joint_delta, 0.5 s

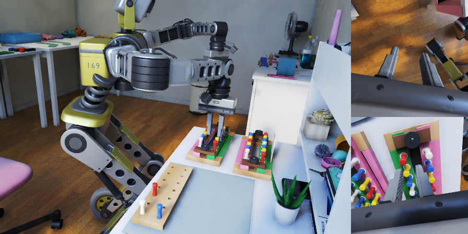R joints 101 71 -103 121 -88 86 -18, 366 -290 90, 1 0 -100, -92 38 0, 23. L joints 105 37 -92 104 104 -94 -168, 418 127 182, 0 0 -100, -83 -56 0, 39. Torso joints 227. Base. Camera 199 -1128 448, 4 94 -35, 100 -2 5

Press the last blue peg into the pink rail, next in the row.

R492728521516473542293500 B500500500
